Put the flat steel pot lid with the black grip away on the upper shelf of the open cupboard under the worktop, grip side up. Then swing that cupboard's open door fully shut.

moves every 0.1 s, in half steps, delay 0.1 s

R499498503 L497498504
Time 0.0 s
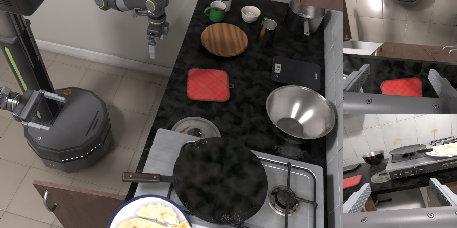C554 R410731416596511476475512404110e293691433 L493732503500600500526500597110e440703548

R504496503503502496500 L505502504496498497500
R512492500507506492496 L515508506492498493500
R522486499510510485500 L526516513487496489500
R534480499515514478491 L535522522482492485500
R546476500523520468500 L537524541480488481500
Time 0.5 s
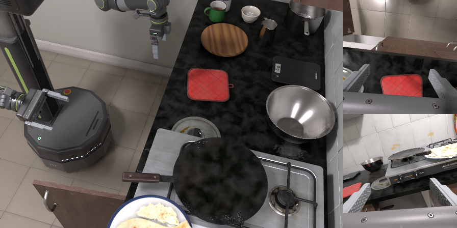C554 R414729415596504471471520406110e294696436 L497735505506600493523506597110e440706550

R557472500529522463489 L532522569482484480500
R564470499532524459500 L519516586486482483500
R567468497535526457495 L505508594489480485500
R569468496535528457500 L492504596494482485500
R570470497536528459494 L483502597497482486500
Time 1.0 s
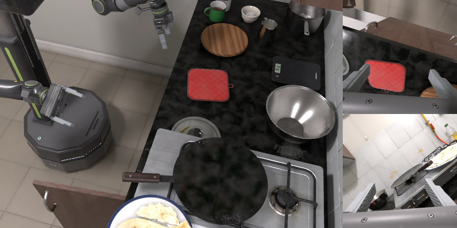C554 R431722414584482448466558426091e310725452 L503739525524595482509517598110e434721563

R571470499539526460500 L481500593497482486500
R571470499542526460495 L479498585498484488500
R572470501543528462500 L482500570500488491500
R571472504544528464495 L488500548501492493500
R572472505546526467500 L493500529500494496500
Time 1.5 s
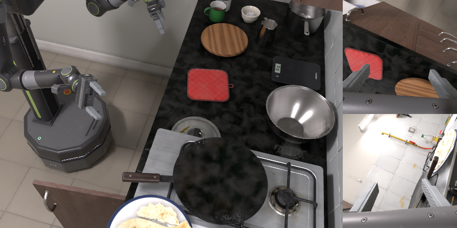C554 R452714413558481421480591463076e346743469 L498739547538591484498519598110e424733576

R570472506547524469494
R571472508549524468500
R571470513550526470495
R573470516551524472500
R573470519551524472496
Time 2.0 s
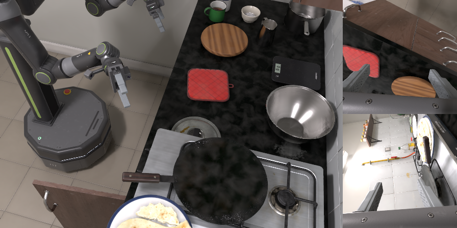C554 R472707415535507406506599510064e386739476 L498740549539591484496519598110e422734578

R571470520552524473500
R570468522554524474500
R569466525554524474500
R567466529552524475500
R566466532552524475500
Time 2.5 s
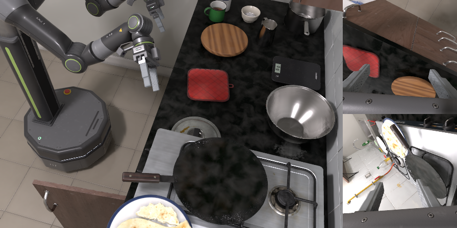C554 R493699421520546413537578550060e419718472 L498740549539591484496519598110e422734578

R565462534553526477500
R564460535553524477500
R560460537553524477500
R557462539552524478500
R554462539552522478500
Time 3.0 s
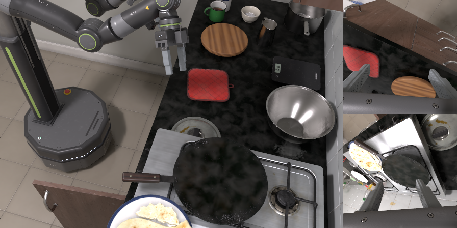C554 R511689430515579441565537566060e438686466 L498740549539591484496519598110e422735578

R545468532546520479500
R534474527536516482500
R523482521526512485500
R513486515517508490500
R505490509510504494500
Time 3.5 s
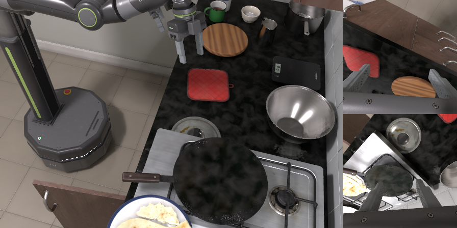C554 R522682437521592467579503561060e443661465 L498740549539591484496519598110e422735578

hold
hold
hold
hold
L497498502
R490498503 L497496502
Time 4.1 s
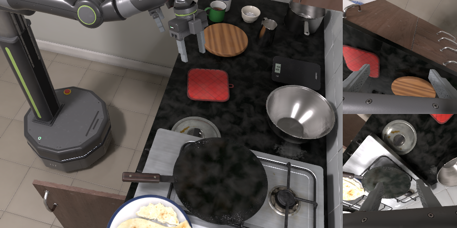C554 R523681438522593470580500560060e443658465 L498740549539591484496519598110e422735578

L497496502
hold
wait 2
R495502503 L498502501
R495508503e502502503 L497510502e506508503
R495518503e502510503 L497518502e506518503
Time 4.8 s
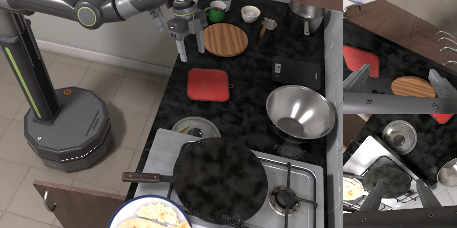C554 R522681438522593470580500560060e443660464 L498739549539591484496519598110e422735578

R495526503e502518503 L498526501e506526503
R497532502e501524502 L500532500e507532501
R494540501e501532502 L498540501e505538502
R494546501e501538502 L497546502e501542502
R494550501e501540502 L497550502e499542503
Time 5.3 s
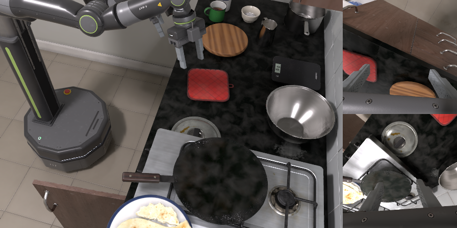C554 R522690438522593470580500560060e443668464 L498748549539591484496519598110e422743578

R495544503e501536502 L498544501e504540503
R497540502e502532503 L497540499e505540502
R497538502e502532503 L498538501e505540502
R494540501e501532502 L498540501e505540502
R494540501e501534502 L498540501e505540502
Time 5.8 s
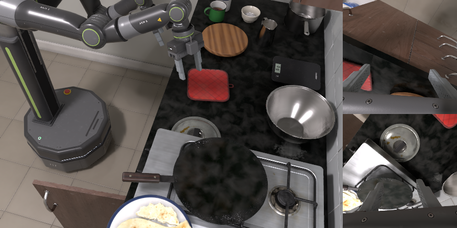C554 R522702438522593470580500560060e443681464 L498761549539591484496519598110e421755578

R494542501e501534502 L498542501e504540503
R497538502e502532503 L498538501e505538502
R497536502e502528503 L498536501e505538502
R495538503e502532503 L498538501e505538502
R495538503e501532502 L498538501e504538503
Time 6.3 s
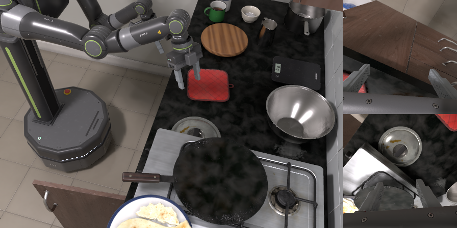C554 R522714438522593470580500560060e443692464 L498772549539591484496519598110e421766578

R497538502e501530502 L498538501e504538503
R497534502e501528502 L498536501e505538502
R494538501e501534502 L498540501e505540502
R494538501e501534502 L498538501e505540502
R496540500e501532502 L498538501e505540502
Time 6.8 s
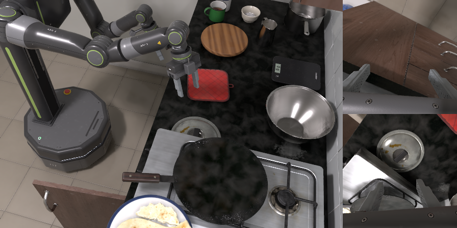C554 R522725438522593470580500560060e443703464 L498783549539591484496519598110e421777578

R497540502e502532503 L498538501e505540502
R497540502e502534503 L498540501e504540503
R497538502e501532502 L498540501e504540503
R495538503e501534502 L498540501e503540501
R495540503e501536502 L498540501e503540501
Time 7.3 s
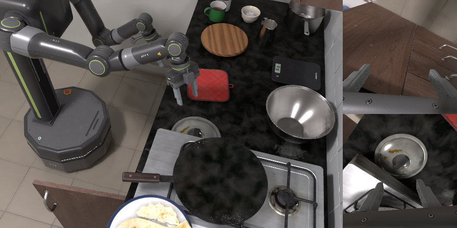C554 R522736438522593470580500560060e443714464 L498794549539591484496519598110e421788578

R497540502e501534502 L497540499e503540501
R496538500e501532502 L497538499e503540501
R496538500e501532502 L498538501e504540503
R497538502e501532502 L498538501e505540502
R497532502e502528503 L498534501e508540502
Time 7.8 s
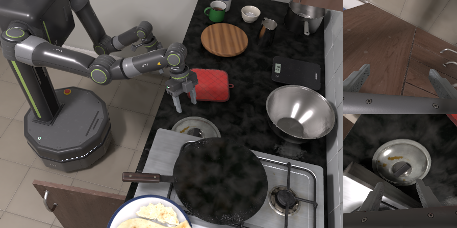C554 R522748438522593470580500560060e443726464 L498806549539591484496519598110e421800578

R497524502e502522503 L498524501e510534501
R496516500e501514502 L498516501e508522502
R495508503 L498510501e504510503
R495502503
hold
